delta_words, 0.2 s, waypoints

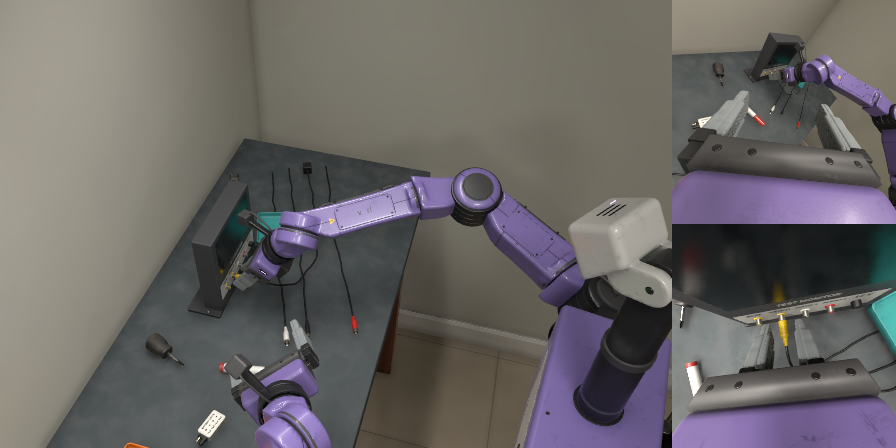R -182 1020 894, -57 80 17, 28 0 96, 32. L -95 812 568, -24 36 90, 85 -37 37, 94. Camera 1081, 1 70 72, 100 -1 0

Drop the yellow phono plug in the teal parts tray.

R left 1 down 1 tipaway 0 L right 0
